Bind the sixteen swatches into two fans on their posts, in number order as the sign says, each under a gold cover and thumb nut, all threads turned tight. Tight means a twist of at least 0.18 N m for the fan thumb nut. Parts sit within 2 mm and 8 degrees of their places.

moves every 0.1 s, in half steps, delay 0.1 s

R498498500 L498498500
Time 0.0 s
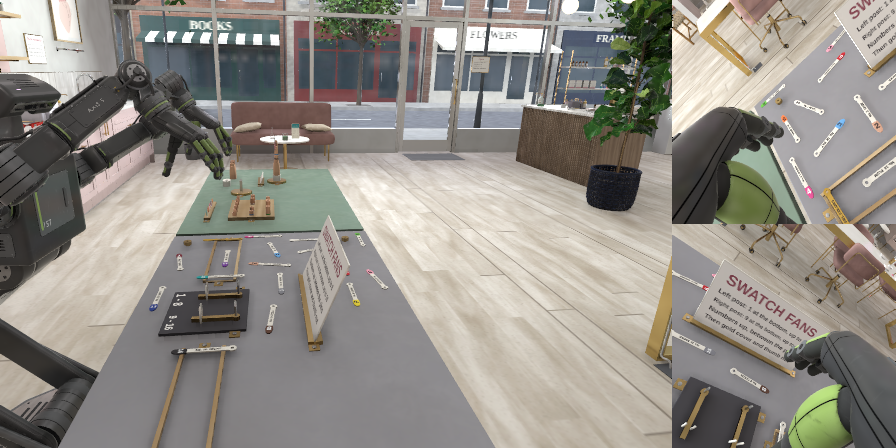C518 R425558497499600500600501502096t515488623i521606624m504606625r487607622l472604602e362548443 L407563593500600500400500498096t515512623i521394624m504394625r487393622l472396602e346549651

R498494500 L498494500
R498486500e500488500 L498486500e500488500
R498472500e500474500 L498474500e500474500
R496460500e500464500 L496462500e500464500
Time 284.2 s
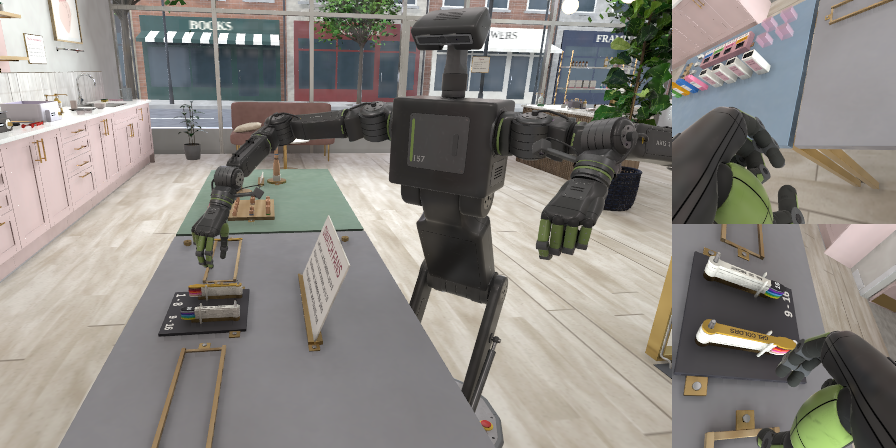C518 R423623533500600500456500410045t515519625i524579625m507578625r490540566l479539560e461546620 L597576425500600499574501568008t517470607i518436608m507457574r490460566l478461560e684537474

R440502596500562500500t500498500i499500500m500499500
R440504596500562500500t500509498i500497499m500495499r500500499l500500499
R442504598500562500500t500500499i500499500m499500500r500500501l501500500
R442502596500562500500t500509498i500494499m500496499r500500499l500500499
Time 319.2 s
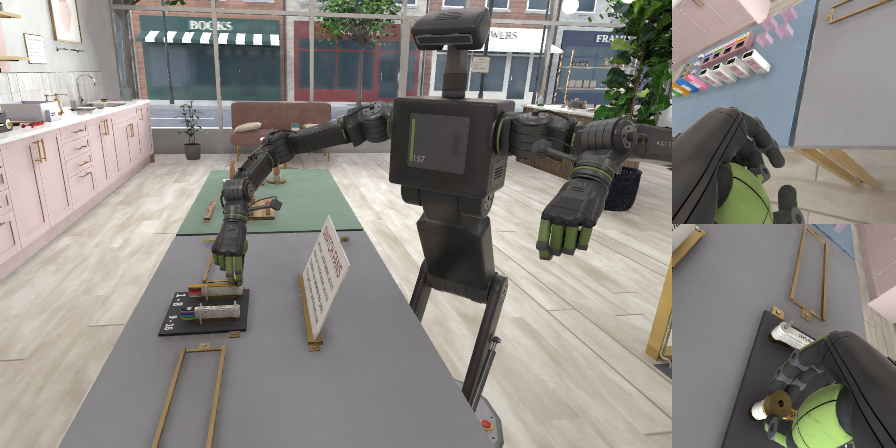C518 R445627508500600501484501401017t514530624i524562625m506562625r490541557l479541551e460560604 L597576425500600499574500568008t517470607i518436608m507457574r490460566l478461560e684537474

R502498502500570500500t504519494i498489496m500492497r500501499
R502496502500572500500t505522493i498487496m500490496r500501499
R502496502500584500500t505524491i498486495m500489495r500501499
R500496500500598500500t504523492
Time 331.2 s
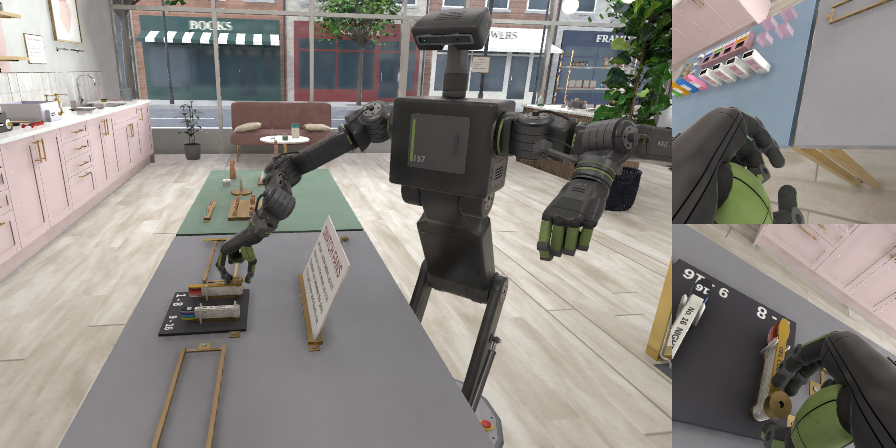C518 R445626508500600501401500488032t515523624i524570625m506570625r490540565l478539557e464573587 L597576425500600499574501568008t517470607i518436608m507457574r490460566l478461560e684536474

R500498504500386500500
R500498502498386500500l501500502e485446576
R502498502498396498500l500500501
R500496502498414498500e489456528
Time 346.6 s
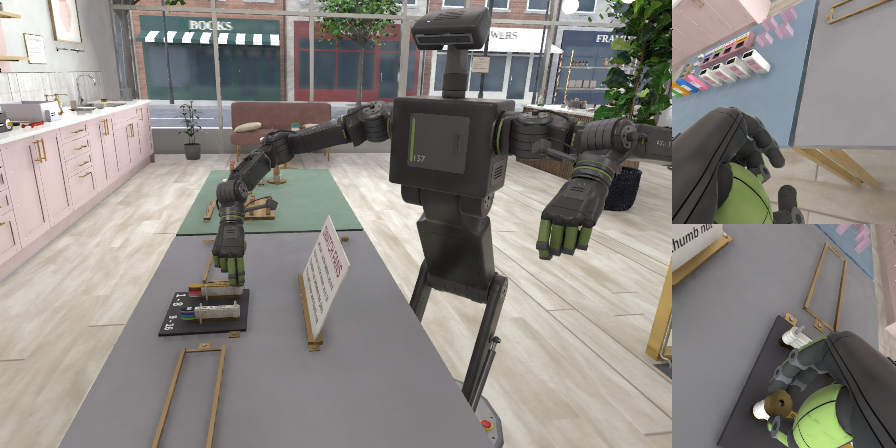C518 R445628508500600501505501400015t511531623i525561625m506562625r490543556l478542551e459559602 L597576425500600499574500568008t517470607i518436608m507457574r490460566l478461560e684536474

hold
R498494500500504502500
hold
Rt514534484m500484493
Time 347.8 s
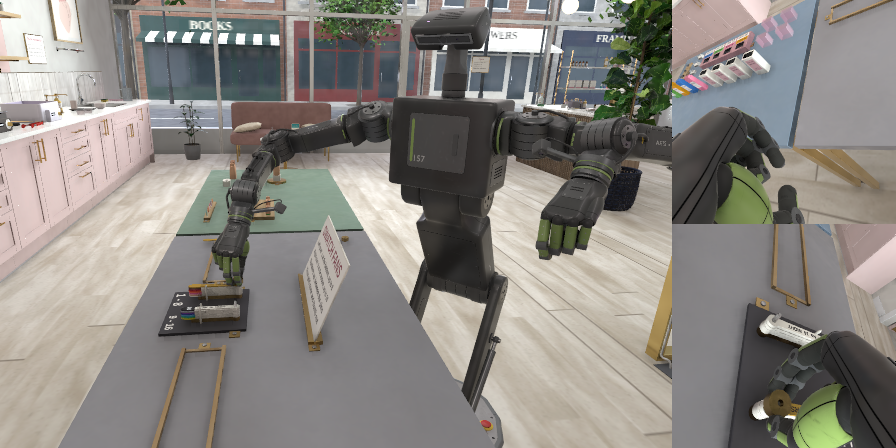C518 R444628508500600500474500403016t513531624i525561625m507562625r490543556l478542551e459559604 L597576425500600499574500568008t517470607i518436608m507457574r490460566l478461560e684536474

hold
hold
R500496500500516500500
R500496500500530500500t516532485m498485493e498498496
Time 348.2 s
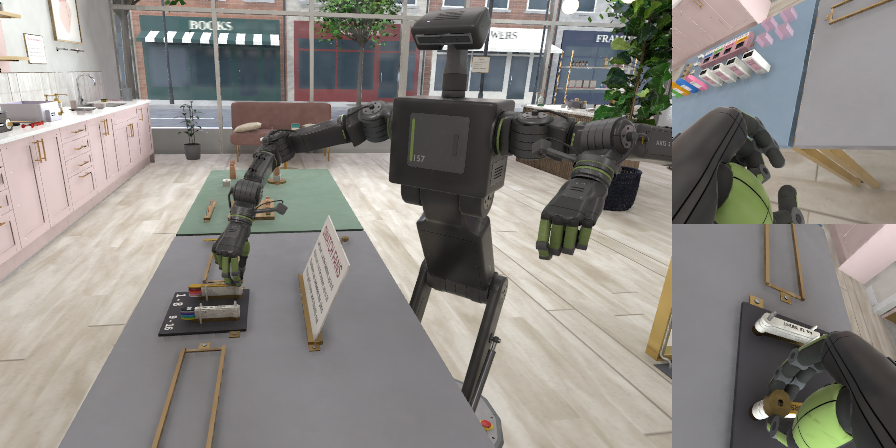C518 R444628508500600500471500404016t513531624i525561625m507562625r490543556l478542551e460560604 L597576425500600499574500568008t517470607i518436608m507457574r490460566l478461560e684536474

R500496500500538500500
R498496500500536502500
R496496502500524502500t506534484m499482491
Rt491515492m500485492
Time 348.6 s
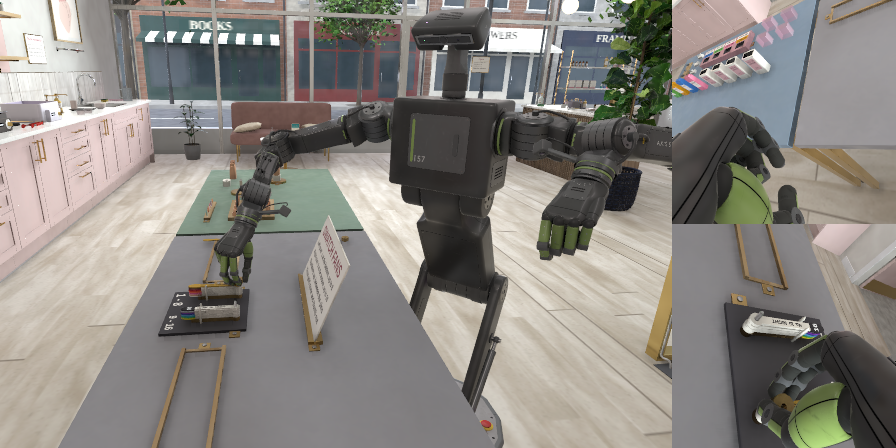C518 R445627506500600499450499413000t529551616i523555623m506559624r490543556l478542551e460560602 L597576425500600500573500568008t517470607i518436608m507457574r490460566l478461560e684537474

Rt491513494i498488496m500485493
Rt491511495i498489496m499487494
Rt491510496i498489496
Rt490505499i499491497m498489496
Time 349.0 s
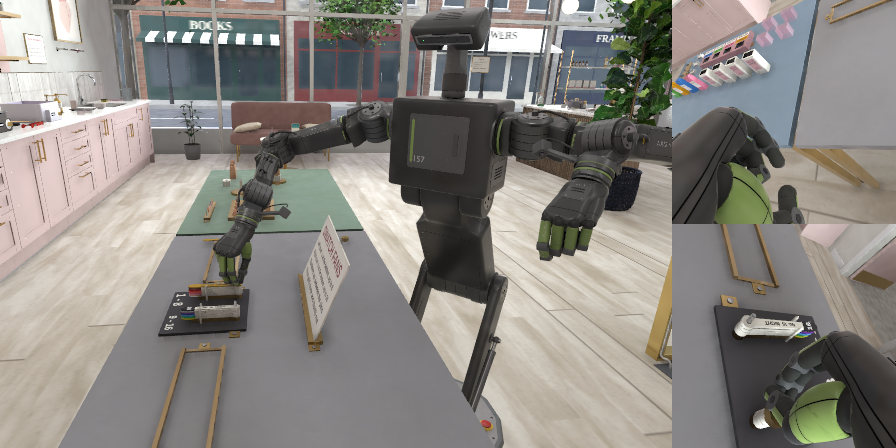C518 R445627506500600499448499414000t528552617i522556624m507558624r490543556l478542551e460561603 L597576425500600499573500568008t517470607i518436608m507457574r490460566l478461560e684537475

Rt492502500i500492498m499490496
Rt493495503i500497499m500495498r500499502l500499501
Rt490482505i501506500m500505499r500499503l501498505
Rt489473507i501513501m500511500r500498508
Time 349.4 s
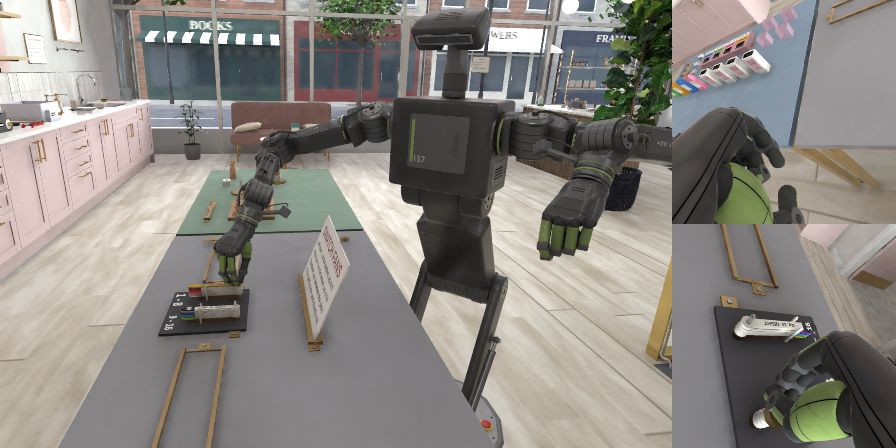C518 R445627506500600499448499414000t528551618i523557625m506559626r490543557l478541552e460560603 L597576425500600499574500568008t517470607i518436608m507457574r490460566l478461560e684537475

Rt489471507i501512501m500511500r500499505l501499506
Rt487472505
Rt485474503r500500502l500499502
Rt489486500r500500502l500500502
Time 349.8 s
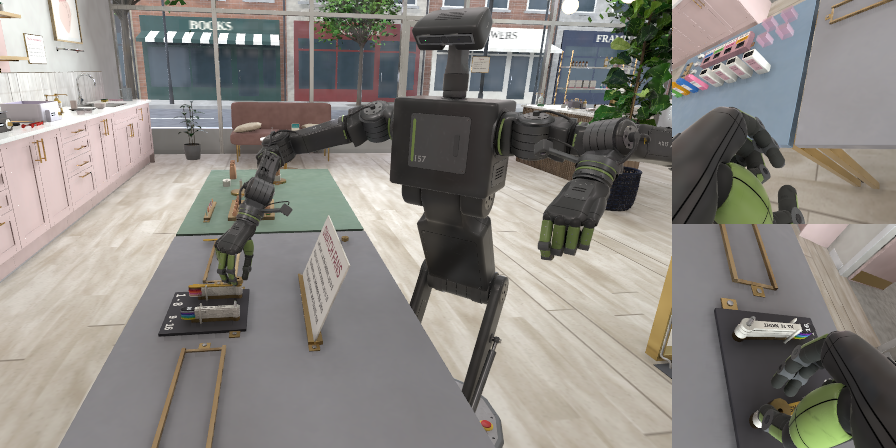C518 R445627507500600500448500415032t517523624i524570626m506571625r490541563l479539558e460560603 L597576425500600499574501568008t517470607i518436608m507457574r490460566l478461560e684537474

R500500502t499501500r500500502l500500501
Rt503507500
Rt504507500r500499501
hold
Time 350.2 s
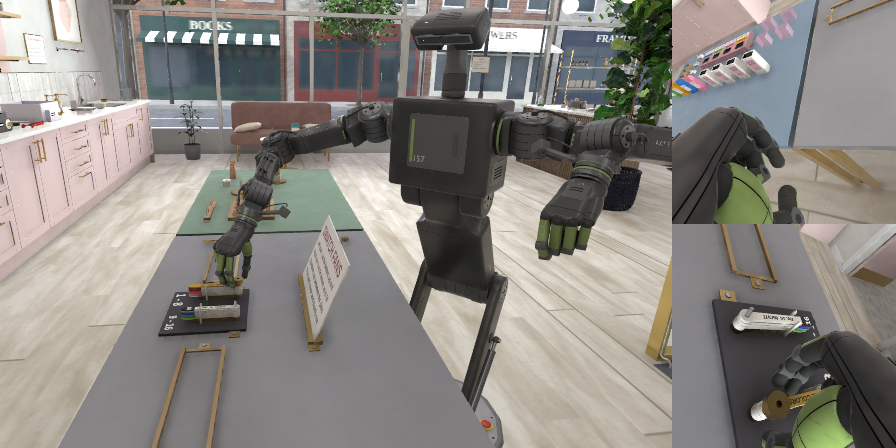C518 R444627508500600500448500415035t513520624i524570626m506571625r490541565l478539560e460560603 L597576425500600499574500568008t517470607i518436608m507457574r490460566l478461560e684537474

Rt501502500
R500496504
R500488508
R500474512500498500500
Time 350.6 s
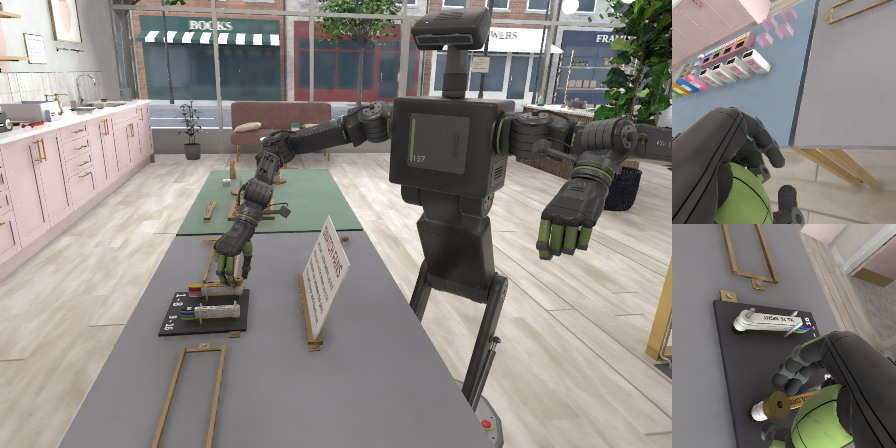C518 R445626508500600500448500415033t515523624i524570626m506571625r490540566l478539560e460560604 L597576425500600499574500568008t517470607i518436608m507457574r490460566l478461560e684537474

R501454522
R503434532500496500500
R503418540500494500500
R502408546500492500500
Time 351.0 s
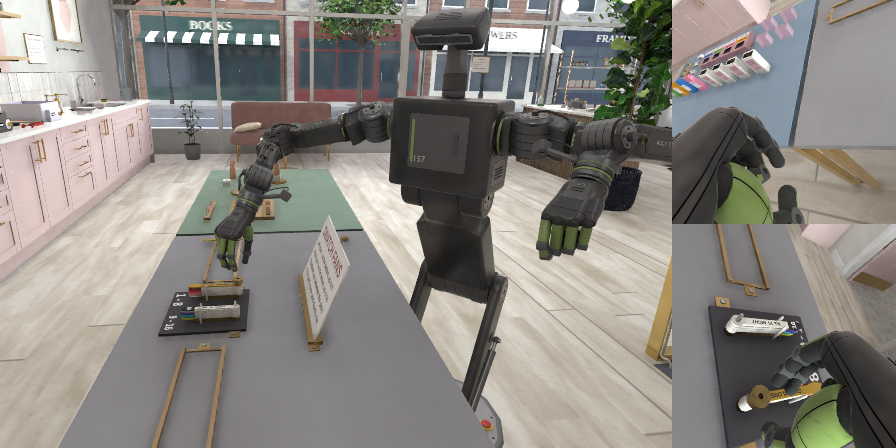C518 R445614514500600500450500413033t515523624i524570626m506571625r490540566l478539560e460553611 L597576425500600499574500568008t517470607i518436608m507457574r490460566l478461560e684537474

R502402546500494500500
R502404546502494500500
R502402546502492500500 L500498502502500500500
R502404546500492498500
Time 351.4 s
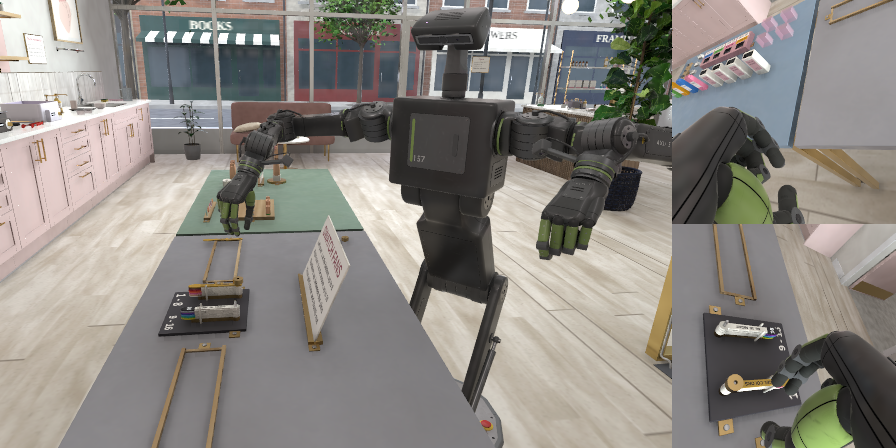C518 R445593524499600500455500411033t515523624i524570626m506571625r490540566l478539560e462544621 L597576425500600500574500568008t517470607i518436608m507457574r490460566l478461560e684537474

R502414542500494498500 L502498500500500500500
R503426536500496500500
R503446526500496500500 L502498502
R501466516
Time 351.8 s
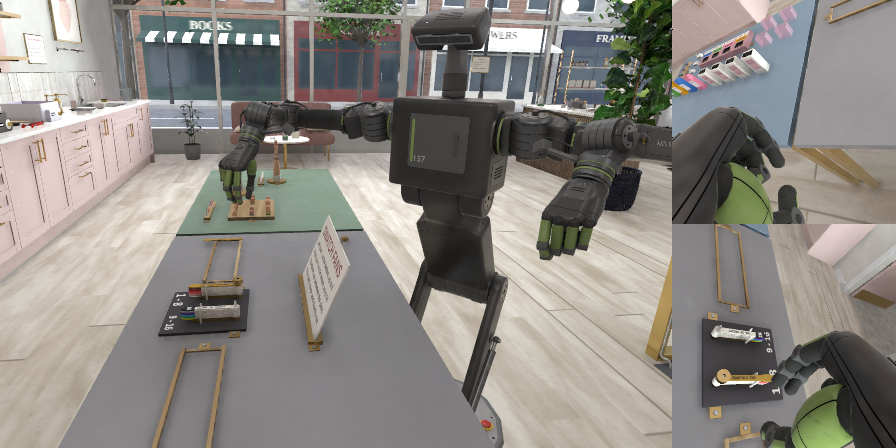C518 R446578531500600500458500409033t515523624i524570626m506571625r490540566l478539560e465538628 L597576425500600500574500568008t517470607i518436608m507457574r490460566l478461560e684537474

R502484508 L500498502
R500494504
hold
hold
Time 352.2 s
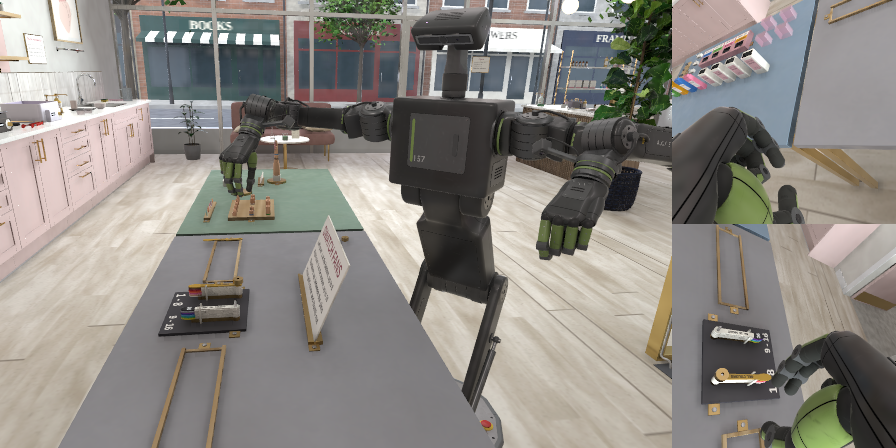C518 R446576532500600500459500409033t515523624i524570626m506571625r490540566l478539560e465538629 L597576425500600500573500568008t517470607i518436608m507457574r490460566l478461560e684537474

hold
B500500497
B500500492
B500500485
B500500479
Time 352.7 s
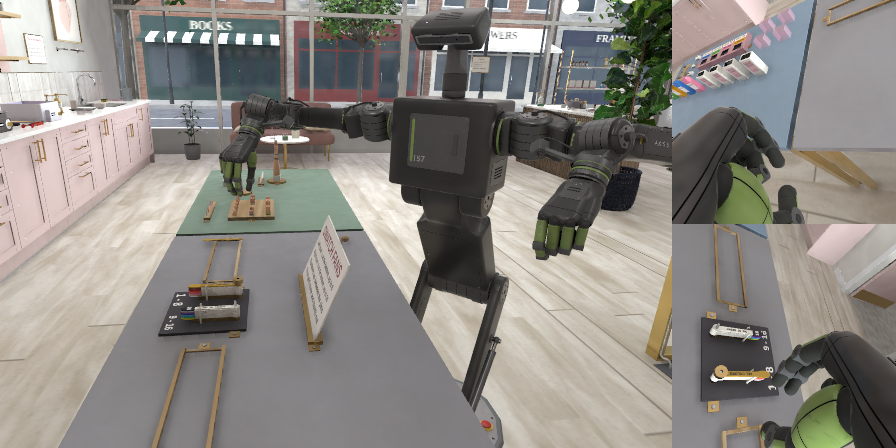C518 R445576535500600500457500410033t515523624i524570626m506571625r490540566l478539560e467538631 L594576425500600500575500566008t517470607i518436608m507457574r490460566l478461560e682537472

B499500474
B499500469
R502498502 B499500463
B500500457
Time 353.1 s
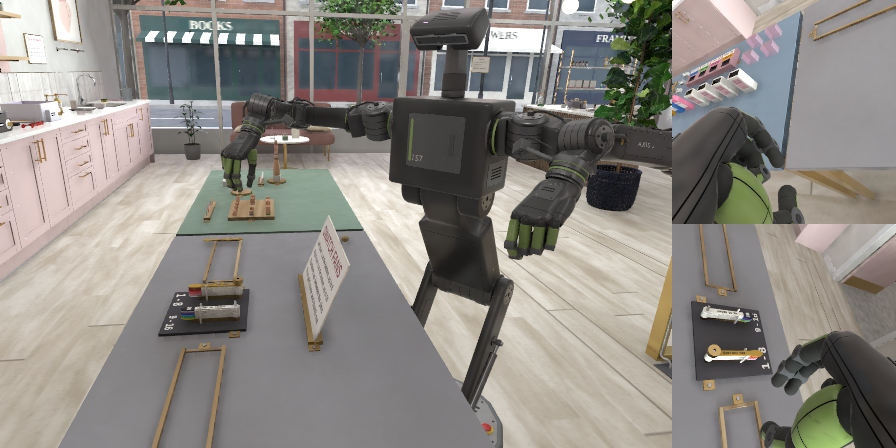C518 R443576548500600500449500414033t515523624i524570626m506571625r490540566l478539560e473538642 L581576425500600500581500559008t517470607i518436608m507457574r490460566l478461560e673537464

B499500452
B499500447
B499499442
B499499439
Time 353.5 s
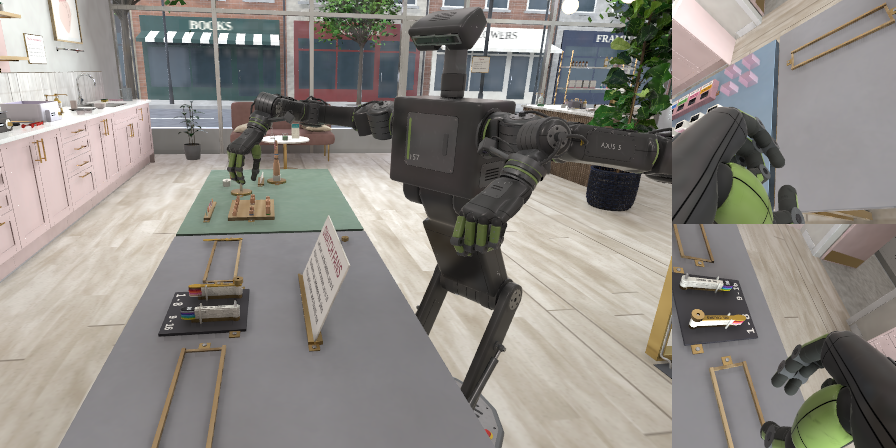C518 R442576571500600500436500423033t515523624i524570626m506571625r490540566l478539560e487538659 L559576427500600500589500546008t517470607i518436608m507457574r490460566l478461560e656537451

B499500434
B499500431
B499500426
B499500423
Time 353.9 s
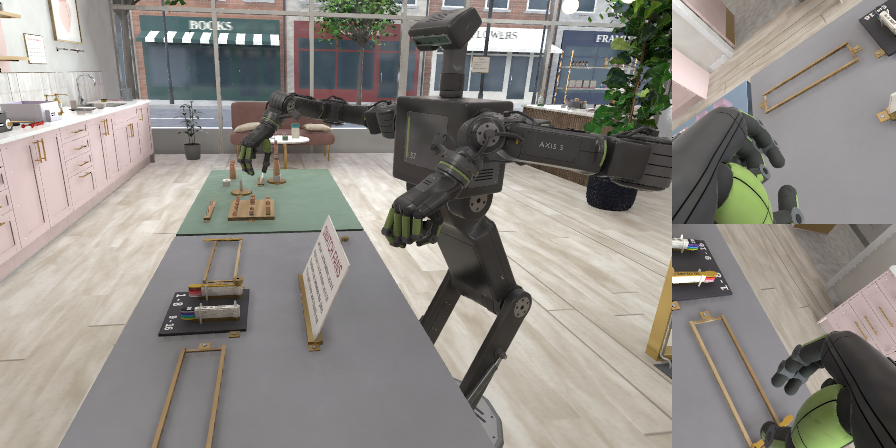C518 R446576601500600500421500438033t515523624i524570626m506571625r490540566l478539560e508538678 L531576436500600500596500526008t517470607i518436608m507457574r490460566l478461560e631537440

B499500422
B499499419
B498499417
B498500416
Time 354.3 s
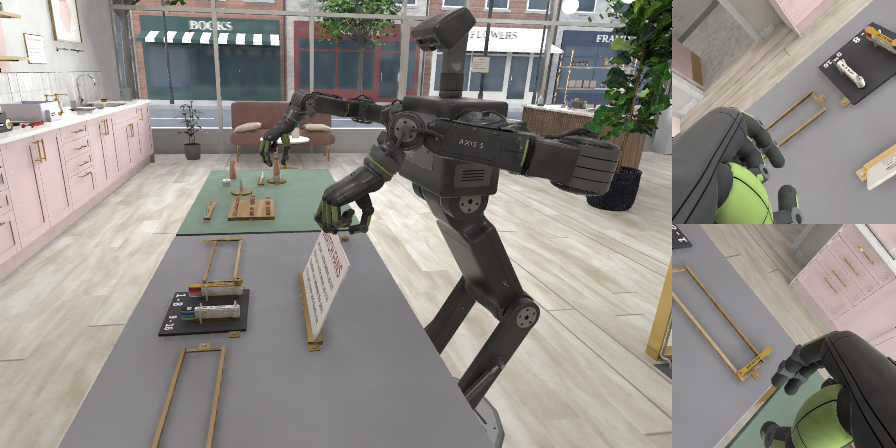C518 R459576634500600500409500459033t515523624i524570626m506571625r490540566l478539560e538538693 L502576453500600500600500502008t517470607i518436608m507457574r490460566l478461560e599537433

B499500415
B499500414
B499500413
B498500413
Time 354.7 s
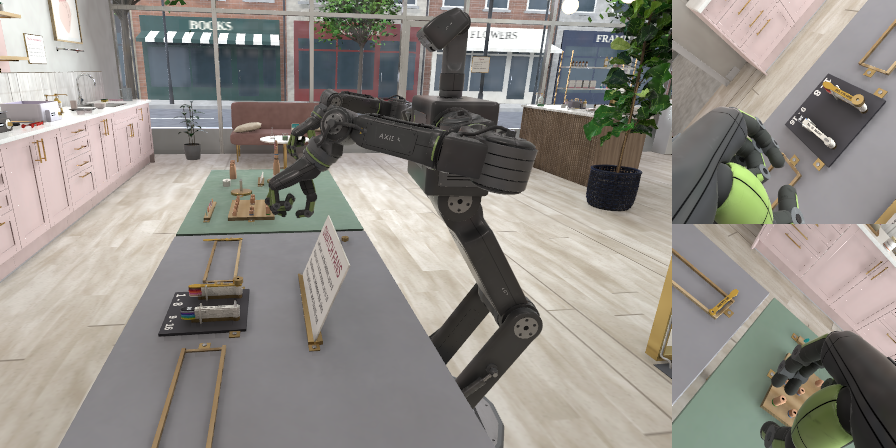C518 R480576664500600500401500483033t515523624i524570626m506571625r490540566l478539560e572538702 L476576479500600500597500477008t517470607i518436608m507457574r490460566l478461560e565537434

B498500413
B499499416
B499499417
B499500419
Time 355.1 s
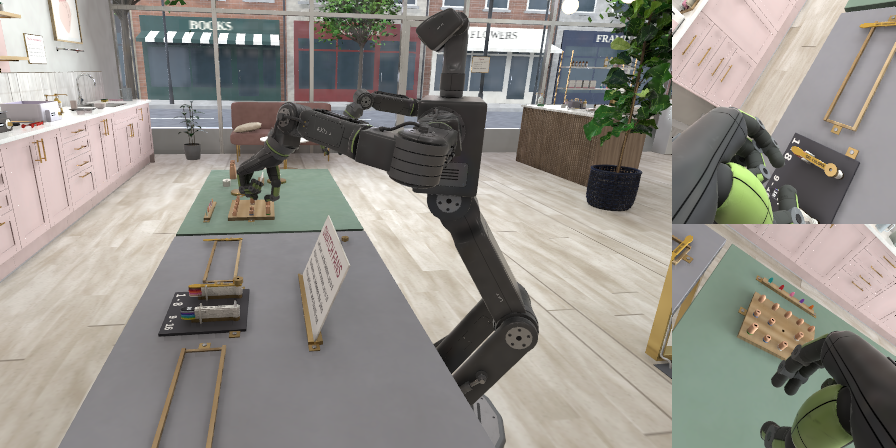C518 R509576688500600500400500509033t515523624i524570626m506571625r490540566l478539560e607538701 L458576510500600500588500453008t517470607i518436608m507457574r490460566l478461560e532537444

B499500421
B499500423
B498500425
B498500430
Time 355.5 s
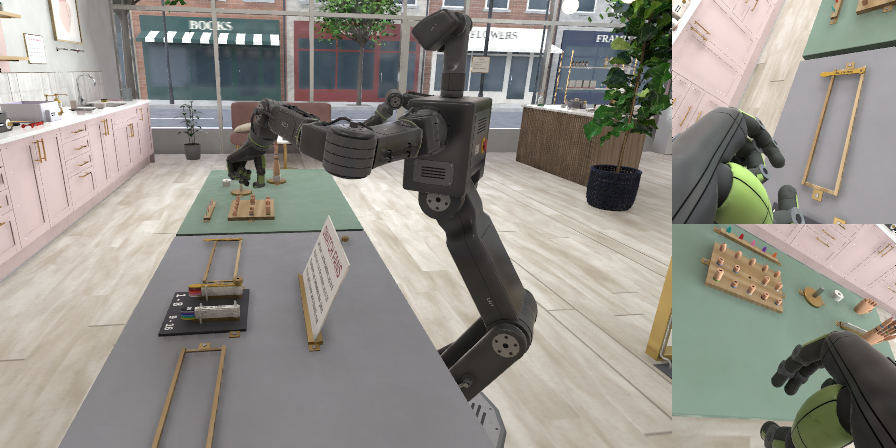C518 R539576702500600500405500532033t515523624i524570626m506571625r490540566l478539560e638538693 L449576541500600500575500434008t517470607i518436608m507457574r490460566l478461560e506537460

B499499433
B499499436
B499500440
B499500445
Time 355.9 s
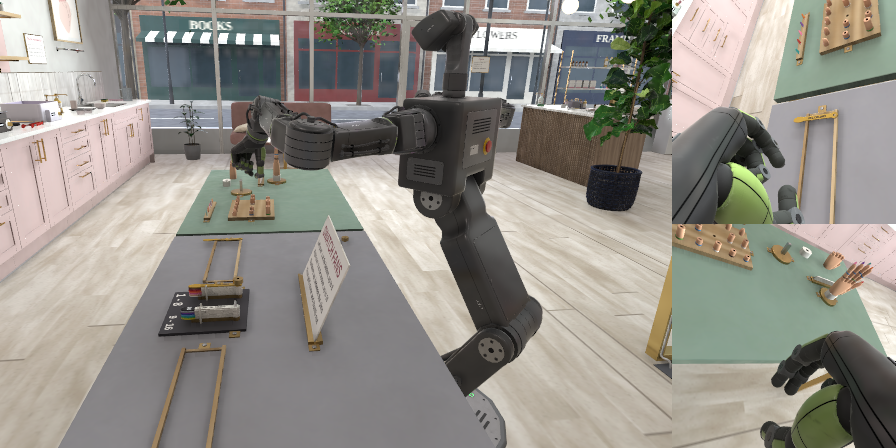C518 R567576709500600500413500549033t515523624i524570626m506571625r490540566l478539560e662538680 L447576568500600500561500420008t517470607i518436608m507457574r490460566l478461560e487537477

B500500451
B500500456
B499500461
B499500466
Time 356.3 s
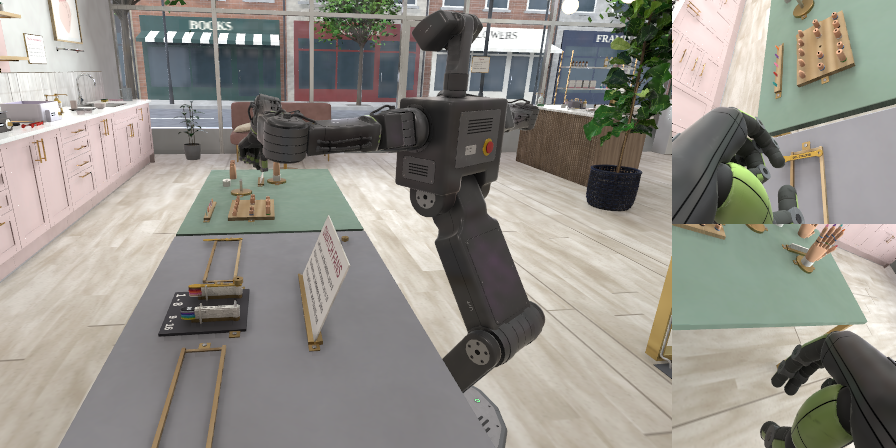C518 R587576710500600500421500561033t515523624i524570626m506571625r490540566l478539560e677538669 L448576587500600500549500413008t517470607i518436608m507457574r490460566l478461560e476537492

B499500472
B500500478
B500500484
B500500490
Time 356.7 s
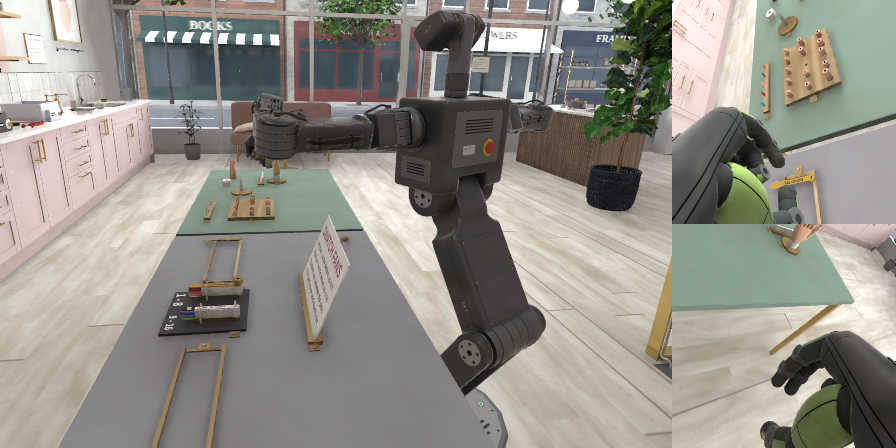C518 R597576710500600500425500566033t515523624i524570626m506571625r490540566l478539560e684538663 L450576597500600500543500410008t517470607i518436608m507457574r490460566l478461560e471537500

hold
hold
hold
L496508500500502500500
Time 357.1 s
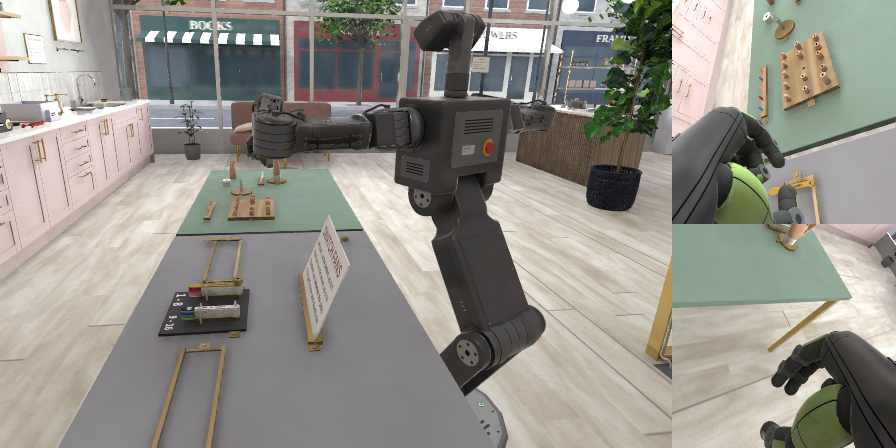C518 R598576710500600500426500567033t515523624i524570626m506571625r490540566l478539560e684538662 L450576598500600500542500409008t517470607i518436608m507457574r490460566l478461560e471537500

L488520504500504500500
L478538509500506500500
L470554513500508500500
L459570517500510500500
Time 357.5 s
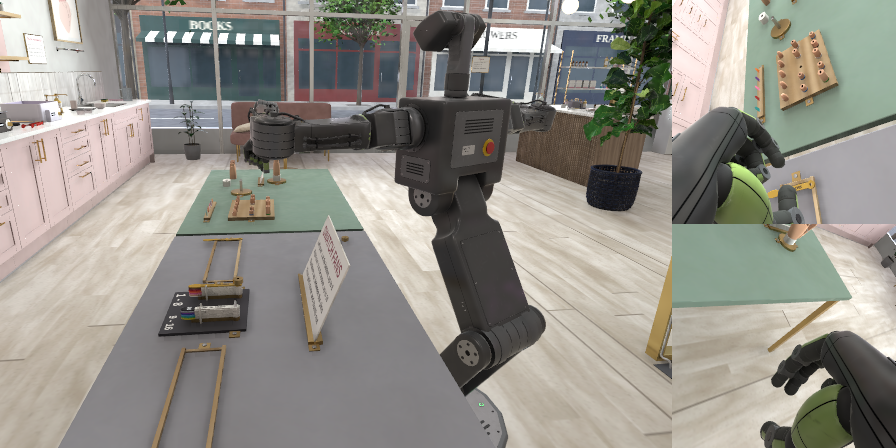C518 R598576710500600500426500567033t515523624i524570626m506571625r490540566l478539560e684538662 L446584600500600500539499408008t517470607i518436608m507457574r490460566l478461560e470538503

L453576518500512500500
L451582518500514500500
L451582518502514502500
L453580518502512502500
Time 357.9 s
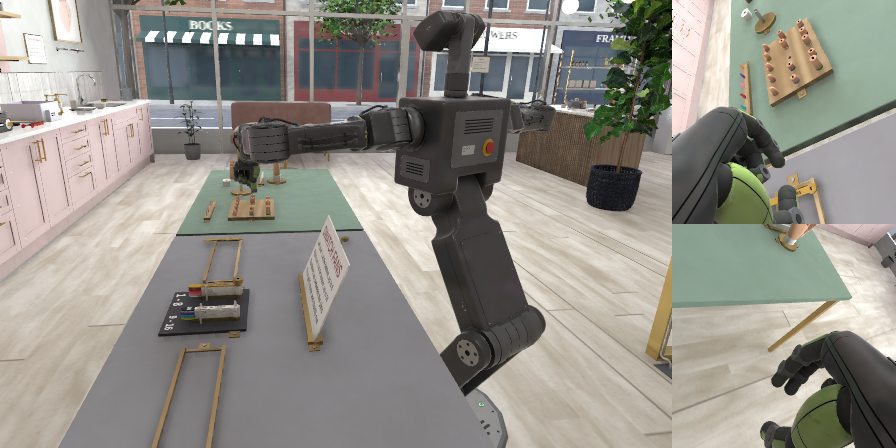C518 R598576710500600500426500567033t515523624i524570626m506571625r490540566l478539560e684538662 L435601604501600500529499404008t517470607i518436608m507457574r490460566l478461560e466543510

L453580520500512502500
L453582520500514500500
L453582518502514500500
L457572516502512502500
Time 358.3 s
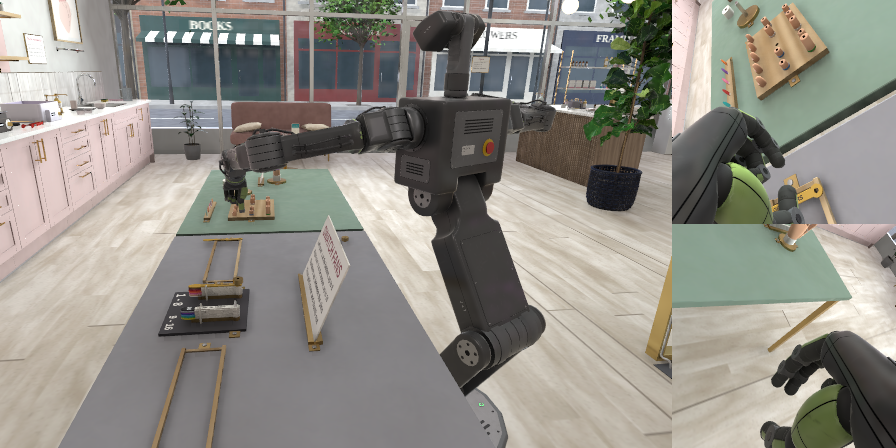C518 R598576710500600500426500567033t515523624i524570626m506571625r490540566l478539560e684538662 L425619609501600500520500402008t517470607i518436608m507457574r490460566l478461560e463551521

L463560515500510502500e496532552
L474542509500506502500
L484522505500504502500
L494510502
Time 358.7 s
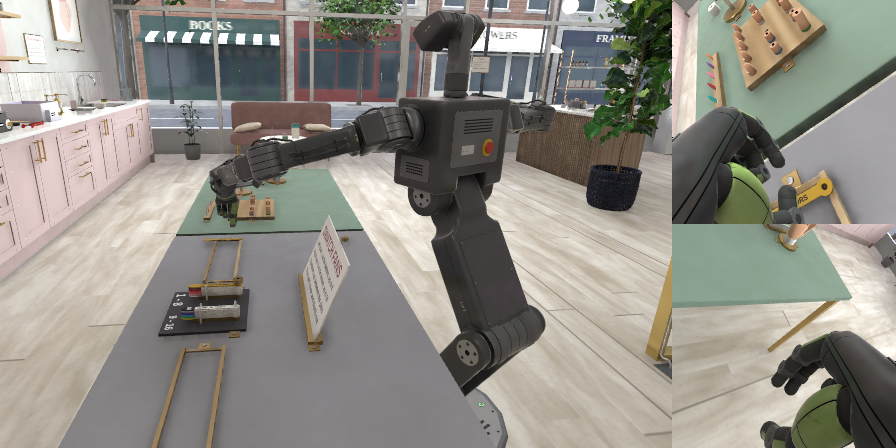C518 R598576710500600500426500567033t515523624i524570626m506571625r490540566l478539560e684538662 L419630611501600500514500401008t517470607i518436608m507457574r490460566l478461560e463557530

L500502500
hold
hold
L502504496
L502514494
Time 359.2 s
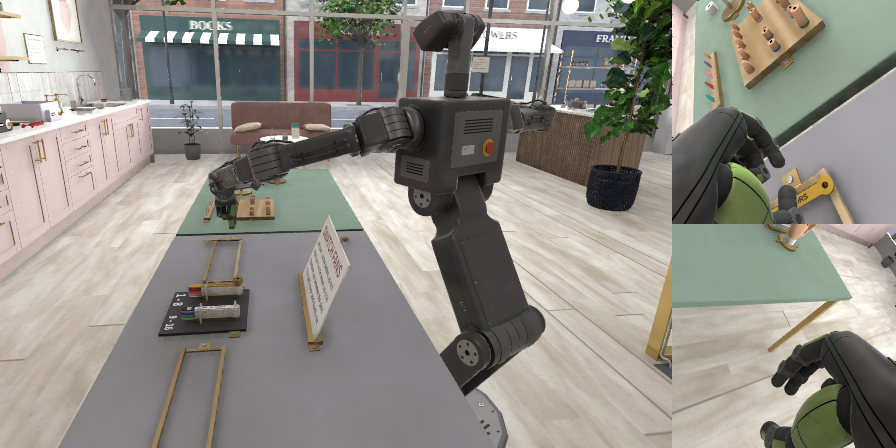C518 R598576710500600500426500567033t515523624i524570626m506571625r490540566l478539560e684538662 L419630611500600500514500401008t517470607i518436608m507457574r490460566l478461560e463558530

L502528490
L502536488
L502534492
L502530494
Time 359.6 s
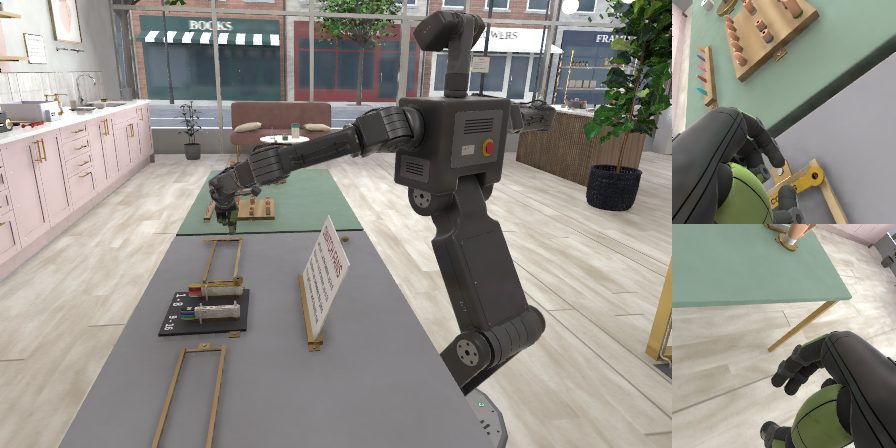C518 R598576710500600500426500567033t515523624i524570626m506571625r490540566l478539560e684538662 L419637609500600500514500401008t517470607i518436608m507457574r490460566l478461560e464561531

L502518496
L502508498
hold
hold
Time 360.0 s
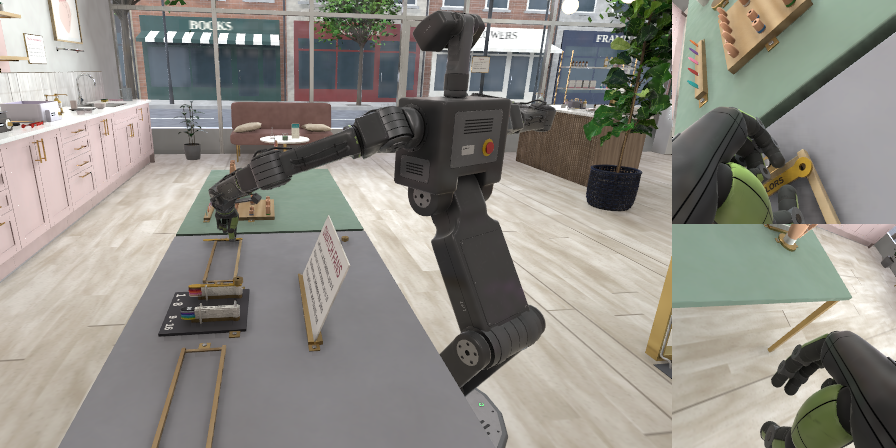C518 R598576710500600500426500567033t515523624i524570626m506571625r490540566l478539560e684538662 L419641609500600500514500401008t517470607i518436608m507457574r490460566l478461560e464563532

hold
L500500500
hold
L502500498
hold
